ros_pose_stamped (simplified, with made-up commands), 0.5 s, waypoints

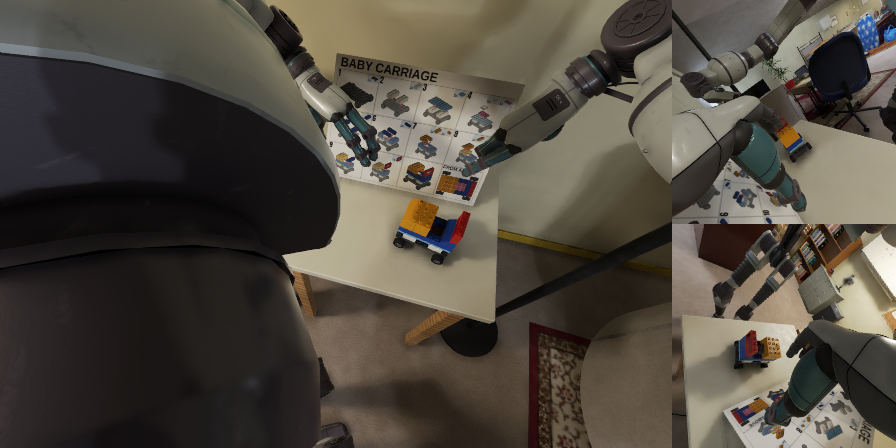R 574 309 977, 1 24 -97, -100 -9 -3, 68, tips 21 -2 153, 21 118 154, 9 54 92. L 318 474 940, 18 -36 -92, -41 82 -40, 119, tips 21 14 152, 30 -130 153, 6 -130 155. Base. Head 67 62. Camera 131 60 1443, 18 44 -88, 92 -38 0
right_pose: {position: {x: 0.5737, y: 0.3092, z: 0.9772}, orientation: {x: -0.735, y: 0.667, z: 0.077, w: 0.092}}
right_gripper: {position: 0.0680}
right_thumb: {thumb_x: 0.0212, thumb_y: -0.0024, thumb_z: 0.1533}
right_index: {index_x: 0.0210, index_y: 0.1179, index_z: 0.1544}
right_middle: {middle_x: 0.0087, middle_y: 0.0542, middle_z: 0.0924}
left_pose: {position: {x: 0.3180, y: 0.4742, z: 0.9400}, orientation: {x: -0.224, y: 0.953, z: -0.200, w: 0.047}}
left_gripper: {position: 0.1190}
left_thumb: {thumb_x: 0.0213, thumb_y: 0.0136, thumb_z: 0.1519}
left_index: {index_x: 0.0300, index_y: -0.1297, index_z: 0.1532}
left_middle: {middle_x: 0.0055, middle_y: -0.1298, middle_z: 0.1548}
base: {forward: 0.0000, left: 0.0000, turn_left: 0.000}
head: {pan: 1.178, tilt: 1.075}

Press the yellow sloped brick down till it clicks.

right_pose: {position: {x: 0.5926, y: 0.3085, z: 0.9643}, orientation: {x: -0.829, y: 0.544, z: 0.098, w: 0.089}}
right_gripper: {position: 0.0682}
right_thumb: {thumb_x: 0.0216, thumb_y: -0.0018, thumb_z: 0.1532}
right_index: {index_x: 0.0210, index_y: 0.1178, index_z: 0.1544}
right_middle: {middle_x: 0.0087, middle_y: 0.0543, middle_z: 0.0920}
left_pose: {position: {x: 0.3180, y: 0.4742, z: 0.9404}, orientation: {x: -0.224, y: 0.953, z: -0.200, w: 0.047}}
left_thumb: {thumb_x: 0.0214, thumb_y: 0.0136, thumb_z: 0.1520}
left_index: {index_x: 0.0301, index_y: -0.1297, index_z: 0.1532}
left_middle: {middle_x: 0.0056, middle_y: -0.1295, middle_z: 0.1547}
base: {forward: -0.0001, left: 0.0001, turn_left: 0.000}
